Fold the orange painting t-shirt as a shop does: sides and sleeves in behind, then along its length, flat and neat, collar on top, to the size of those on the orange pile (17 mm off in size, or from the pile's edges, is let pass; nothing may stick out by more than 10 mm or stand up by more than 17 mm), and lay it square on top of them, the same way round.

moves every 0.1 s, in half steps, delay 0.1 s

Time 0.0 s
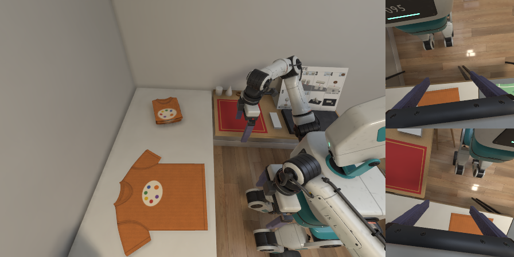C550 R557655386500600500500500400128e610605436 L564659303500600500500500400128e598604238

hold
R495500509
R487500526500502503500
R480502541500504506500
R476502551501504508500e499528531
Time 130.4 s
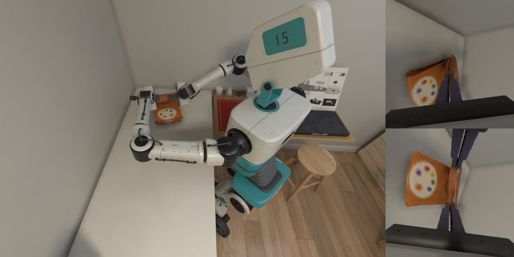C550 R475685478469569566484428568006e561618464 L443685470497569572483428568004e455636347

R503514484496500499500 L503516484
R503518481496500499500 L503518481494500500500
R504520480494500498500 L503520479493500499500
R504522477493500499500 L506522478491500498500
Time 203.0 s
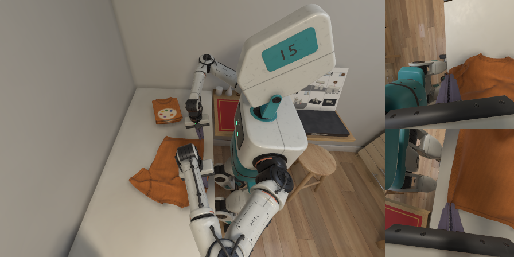C550 R515710415521598500402521500004e521630486 L516688332529596500404529494002e516622260

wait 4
R500502503 L500502503
R502506507 L502506507
R502508513 L502508513
R502508515 L502510515
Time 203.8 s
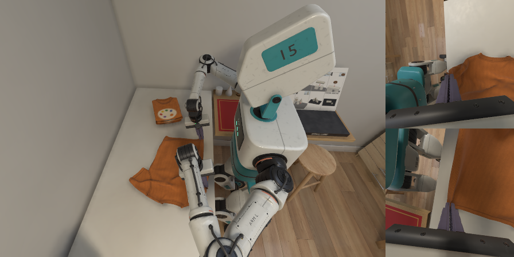C550 R516711416521598500402521500004e521630487 L516689334529596500404529494002e515622261

R502508518 L501510517
R501508520 L502508518
R500506521 L501506520
R500504521 L498504520
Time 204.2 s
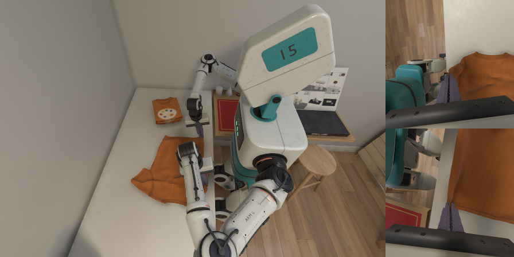C550 R516713420521598500402521500004e525631491 L516691338529596499404529495002e512622265

R501502520 L498502517
R500502518 L500502516
R500500516 L499502513
R501500511 L498500509
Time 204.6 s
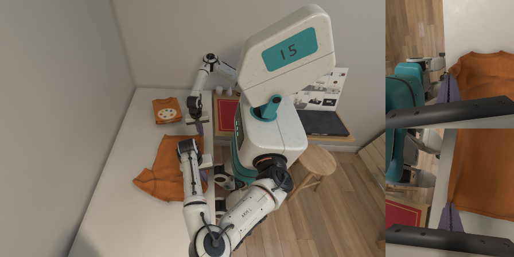C550 R516713424521598500402521500004e527632493 L516691341529596500404529495002e510622267

hold
hold
L500500500
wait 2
R496498502500500497500 L493498502500500497500
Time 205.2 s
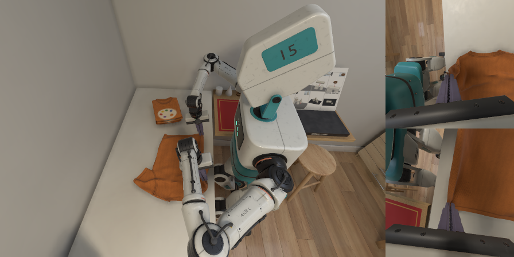C550 R516713425521598500402521500004e528632494 L515691342529596500404529495002e509622268

R492496501500500494500 L485498505500500494500
R490496499501500490500 L479498508501500493500
R489496501502500489500 L474498509501500490500e490498515
R489496501499500489500e486496485 L468500509501500490500
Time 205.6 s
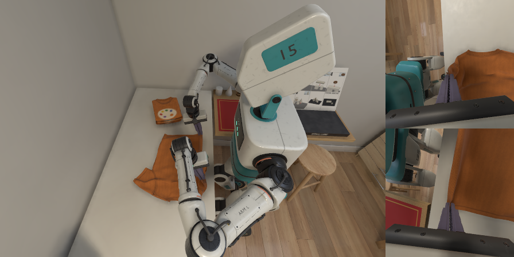C550 R514713425526596500404526500004e527632493 L512691343533594500406533495002e507622270

R486498501499500489500 L464500511499500492500
R484500500499500489500 L458504511499500492500
R484502500499500489500 L453508511501500490500
R484502500499500489500 L451514510501500490500
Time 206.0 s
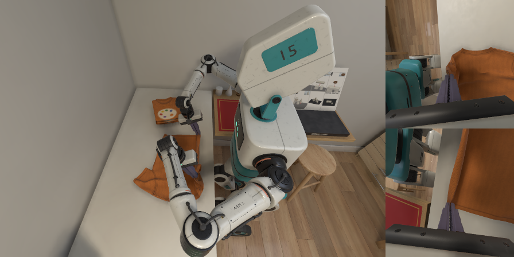C550 R511712425535594500406535500004e524632490 L503691346541591500409541495002e504623275

R486502501501500487500 L451518510499500492500
R487504499501500487500 L451524510499500492500
R487506499499500489500 L452528508499500492500
R487506499501500490500 L455532508499500492500e481518539
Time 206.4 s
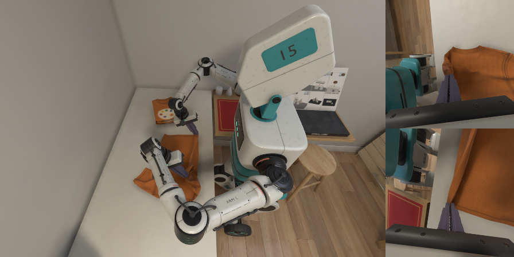C550 R508713425543590500410543500004e520634486 L492696348548588500412548495002e499628283

R489506501501500490500 L459538507499500492500e483518541
R490508502499500492500 L463540505500500494500
R492508501499500492500 L469540505501500496500
R493508499499500492500 L473538506501500496500
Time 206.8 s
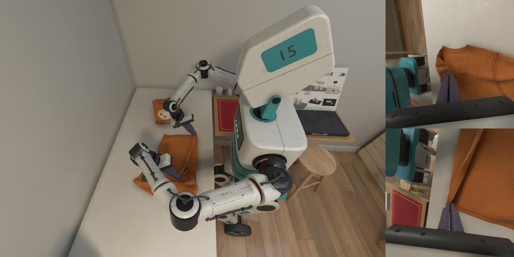C550 R505715425551586500414551500004e517637482 L483705349554584500416554495002e494635293

R494508500499500492500 L478538504498500496500
R496506502501500493500 L482534502500500497500
R497506500501500493500 L486528504500500497500
R497504500500500494500 L490524502
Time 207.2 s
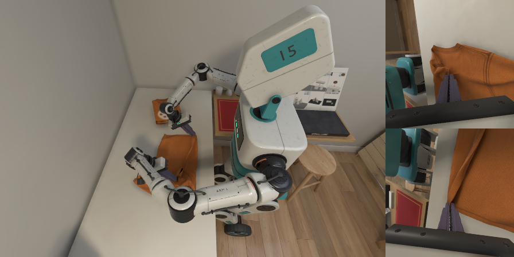C550 R504716425556583500417556500004e515639479 L478713350557582500418557495002e492640299

R497504500 L492520501
R499502499500500497500
L500502500
hold
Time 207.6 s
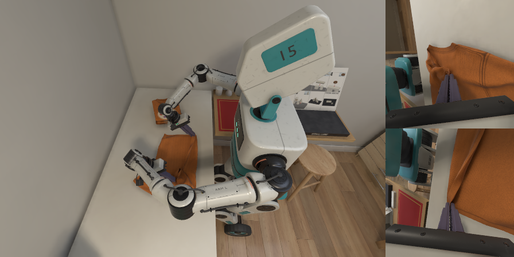C550 R504717425558582500418558500004e514640478 L477715350557582500418557494002e492642301

L500500500
hold
L500498500
R500498500 L504490498
R500496500 L507478498
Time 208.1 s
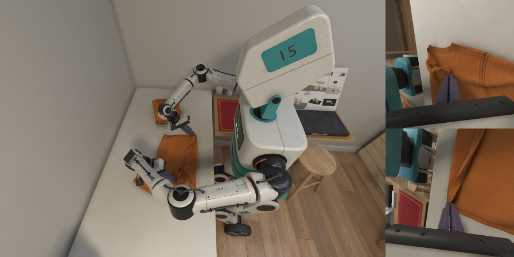C550 R504717425558582500418558500004e514640478 L478715350557582500418557495002e492642300

R501496501500500503500 L511468497
R503494500e503496505 L514462494500500503500e504472477
R503492500500500503500e503488505 L518458495e508468473
R504494501500500506500 L525456496500500503500e508468473
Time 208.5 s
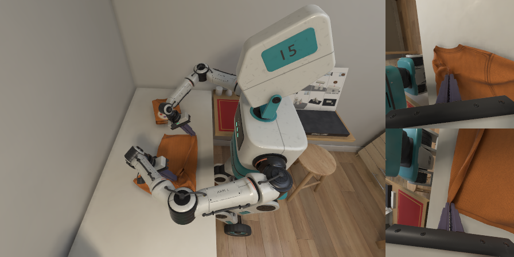C550 R504715425556583500417556500004e514639479 L480708349555583500417555495002e493638296

R506494500500500506500 L534452495500500506500
R508492499500500506500 L541448496500500506500
R511490499501500508500 L549450496500500506500
R511490499499500510500 L558456495501500508500
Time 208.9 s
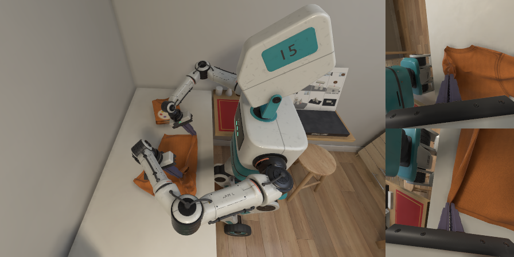C550 R505714425552586500414552500004e516636481 L488697348551586500414551495002e496630288

R513492501498500509500 L563470495501500508500
R514494499499500507500 L568488496500500506500e521480465
R514496499500500506500 L571500496499500504500
R516498500500500506500 L572506494500500506500
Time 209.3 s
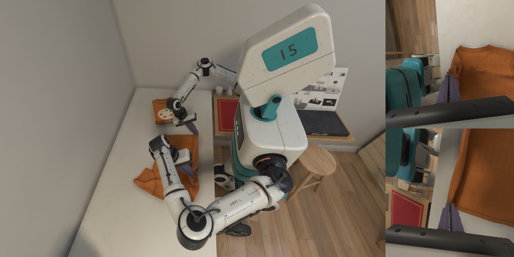C550 R508712425546589499411546500004e519634485 L503692347545589500411545495002e501625279

R516500500500500506500 L566510495502500504500
R514500499500500506500 L558514498500500503500
R513502501500500506500 L549524498
R511504502500500506500 L543532500500500500500
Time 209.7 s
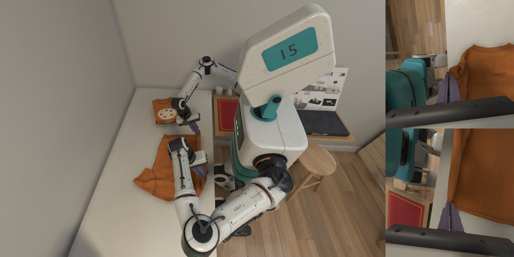C550 R512712425541591500409541500004e521633487 L517695347541591500409541495002e504625274

R510504501 L534536501e500508497
R508504499500500503500 L527536500
R507504498500500503500 L520530499
R506502500500500503500 L516524500
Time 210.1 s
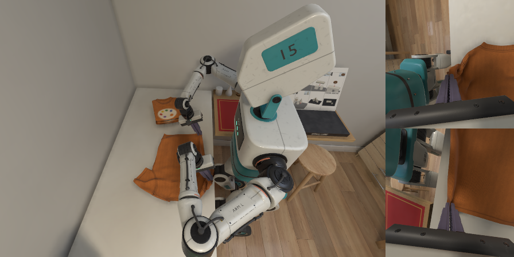C550 R514713425538592500408538500004e523633489 L524703347541591500409541495002e504628273

L508514499
hold
L500500500500500503500
hold
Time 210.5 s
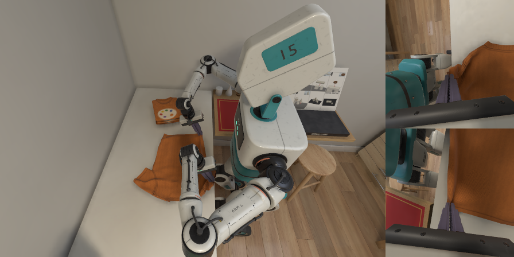C550 R514713425538593500407538500004e524633490 L526705347541591500409541495002e504629273

hold
hold
R497500500 L490500502
R496500499500500497500 L482500502
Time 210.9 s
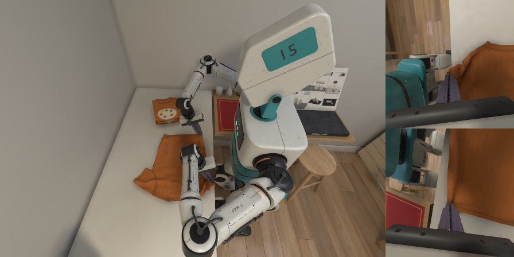C550 R514713425538593500407538500004e523633490 L525705347540592500409540495002e504629273

R496500499 L476502503500500497500
R494498500500500497500 L470502503
R493498502500500497500 L466502505500500497500
R494500500500500494500 L463504505
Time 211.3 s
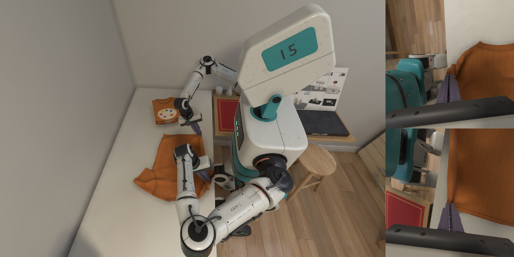C550 R513713425540592500408540500004e522633489 L518705348542591500410542495002e503630275

R493500499500500494500 L459504504500500497500
R493500499500500494500 L456504504501500496500
R492502501500500494500 L455506505500500494500e487506523
R492502501501500493500 L452506506500500494500e487504523
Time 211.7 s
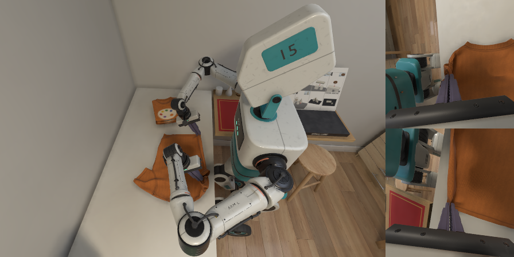C550 R511713425544590499410544500004e521634487 L509706349546589500411546495002e500631278

R492502501501500493500 L451504504500500494500e486506528
R493502499500500494500 L449506503500500494500e486508528
R492502501500500494500 L448508505500500494500e485510532
R492502501500500494500 L448508505500500494500
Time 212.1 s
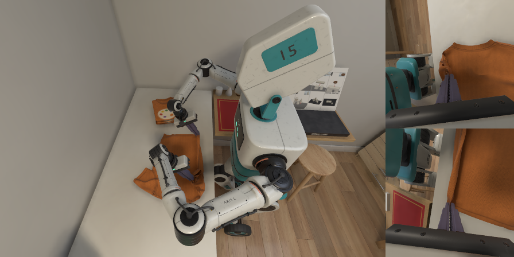C550 R510714425548588500412548500004e519635485 L499707349550587500413550495002e498633283

R494504500501500493500 L449508503500500494500
R494504500501500493500 L452508503501500496500
R493506499500500494500 L455510503500500497500
R493506499500500494500 L458512503500500497500
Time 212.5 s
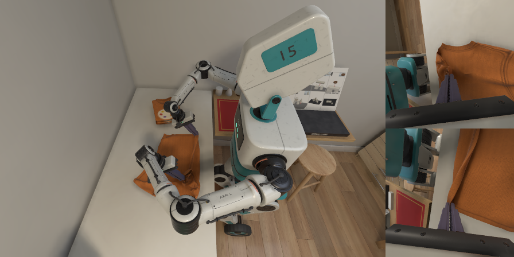C550 R508715425553585500415553500004e517637482 L487709350554584500416554495002e494637292

R494504500 L460514502500500497500
R496504502500500497500 L465516503500500497500
R494506500500500494500 L469514502
R496506499 L473514500499500499500e492504533
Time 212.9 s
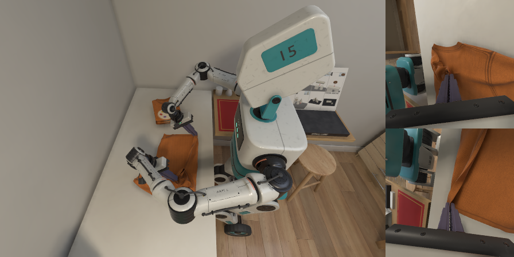C550 R507716425556583500417556500004e516639480 L478712351556583500417556495002e492640299

R497504500500500497500 L476514500e493504532
L482512502500500500500
R499502501 L492508501
L497502500
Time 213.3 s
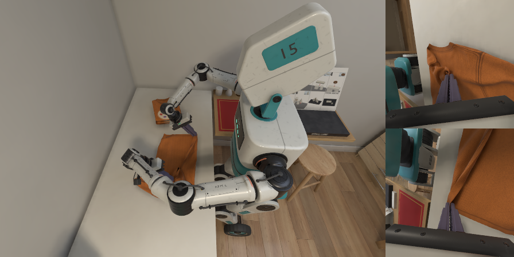C550 R506716425557582500418557500004e515639480 L475715351557582500418557495002e492641304

hold
R500500500
L500498500
L506492500
R501498499 L511484497
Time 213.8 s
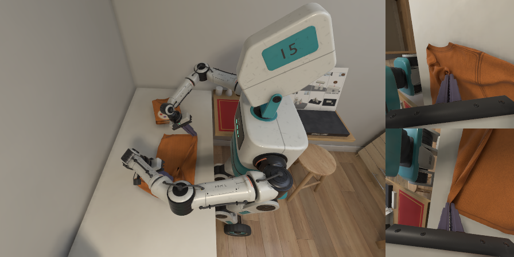C550 R506716425557582500418557500004e515639480 L475715351557582500418557495002e492641304

R501496499 L515480498
R503494500500498503500 L518476498501500501500
L520472496500500503500
R503496500500500503500 L524470497500500503500
